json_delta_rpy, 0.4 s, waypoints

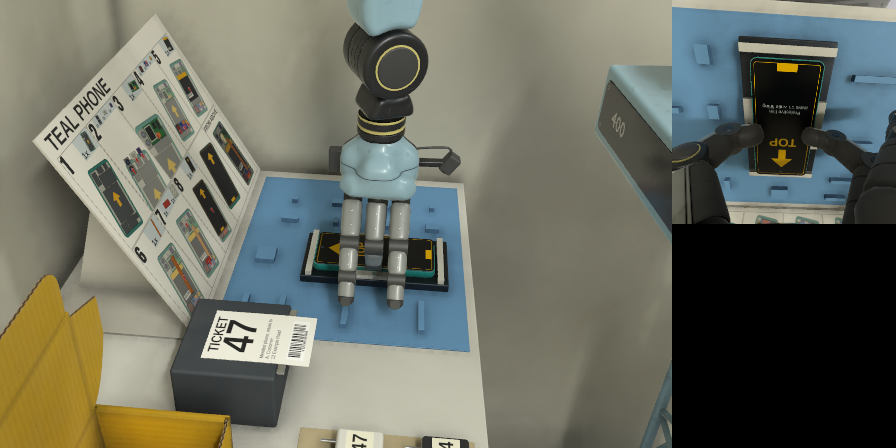R 399 -217 29, 0 0 -100, 11 99 0, 44, tips 0 -36 158, 30 125 157, 0 31 160, -30 124 157. Camera 475 609 618, -2 -83 -55, -100 1 2

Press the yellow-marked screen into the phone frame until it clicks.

{"arm": {"position": {"x": 0.1, "y": 0.1, "z": -1.8}, "rotation": {"roll": -0.1, "pitch": 0.0, "yaw": 0.0}, "grip": 0.28, "thumb": {"thumb_x": 0.0, "thumb_y": -0.6, "thumb_z": 0.5}, "index": {"index_x": 0.0, "index_y": 1.0, "index_z": 0.0}, "middle": {"middle_x": 0.0, "middle_y": -1.1, "middle_z": 0.0}, "ring": {"ring_x": 0.0, "ring_y": 1.0, "ring_z": 0.0}}}
